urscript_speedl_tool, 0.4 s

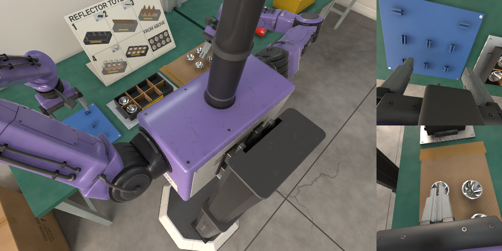R 88 666 789, -47 71 -53, -75 0 66, 3. L -386 602 403, 0 100 0, 73 0 68, 94. Base. Camera 726, 2 86 52, 100 -3 0

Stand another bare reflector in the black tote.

speedl(in_tool([0.000, -0.001, 0.054, 0.00, 0.00, 0.00]), a=5) # right
rq_move(238) # right
speedl(in_tool([0.000, 0.000, 0.000, 0.00, 0.00, 0.00]), a=5) # left
rq_move(0) # left
set_base([0.000, 0.000, 0.000])
